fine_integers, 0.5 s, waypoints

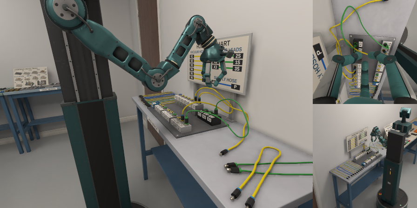R 104 508 1096, 0 1 -100, -44 -90 -1, 18, tips 0 -17 152, 15 9 153, -15 9 153. Base. Camera 676 62 1230, -91 30 -30, 33 94 -6
10427,50828,109564,-30520,7009,29,1844,0,-1716,15240,1527,881,15284,-1539,888,15253,0,0,0

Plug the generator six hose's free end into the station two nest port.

25644,48196,99331,-32821,11810,-6077,1829,0,-1771,15244,1568,912,15282,-1518,903,15256,3,0,-2
